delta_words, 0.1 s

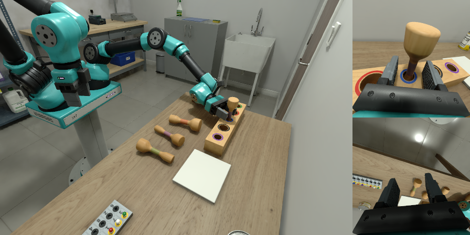R -298 288 494, 1 100 2, 3 -2 100, 56. L 249 437 649, 62 9 -78, -78 0 -63, 53. Camera 524, 2 59 81, 100 -4 0

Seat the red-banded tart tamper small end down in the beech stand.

R right 27 down 12 away 12 tipaway 1 ccw 14 close 10 L left 15 up 2 away 19 open 40
